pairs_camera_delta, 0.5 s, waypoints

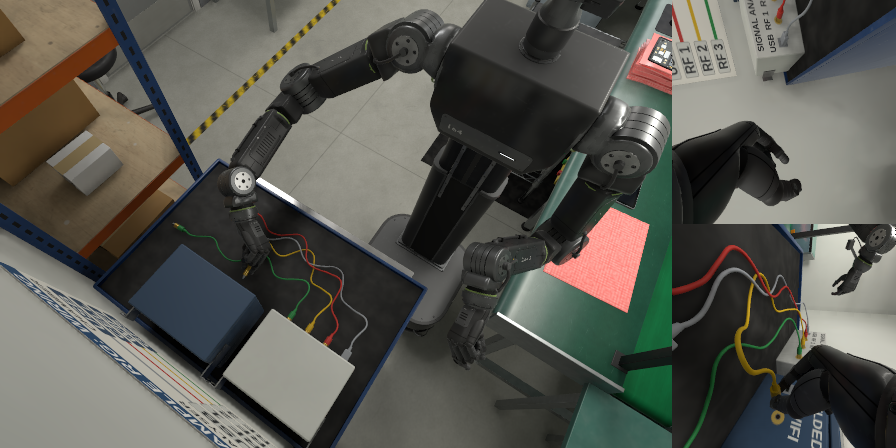R -206 102 941, -40 86 31, 86 47 -21, 1, tips 12 30 105, 13 50 107, 5 38 53, -9 36 47, -19 35 42. L 274 271 792, 40 89 22, 86 -45 24, 13, tips 13 -21 104, 12 -57 106, 5 -36 62, -8 -33 56, -18 -33 49. Base. Camera 958, 3 -43 -90

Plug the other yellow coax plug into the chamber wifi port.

R: position x=-8 y=+11 z=-4 rotation rx=+0.2 ry=+4.0 rz=+9.1 grip=-1 thumb thumb_x=+2 thumb_y=+16 thumb_z=-6 index index_x=+3 index_y=-17 index_z=-6 middle middle_x=+0 middle_y=+0 middle_z=+0 ring ring_x=+0 ring_y=+0 ring_z=+0 little little_x=+0 little_y=+0 little_z=+0 | L: position x=+0 y=+0 z=+0 rotation rx=+0.0 ry=+0.0 rz=+0.0 grip=-1 thumb thumb_x=+0 thumb_y=+0 thumb_z=+0 index index_x=+0 index_y=+0 index_z=+0 middle middle_x=+0 middle_y=+0 middle_z=+0 ring ring_x=+0 ring_y=+0 ring_z=+0 little little_x=+0 little_y=+0 little_z=+0 | base forward=+0 left=+0 turn_left=+0.0
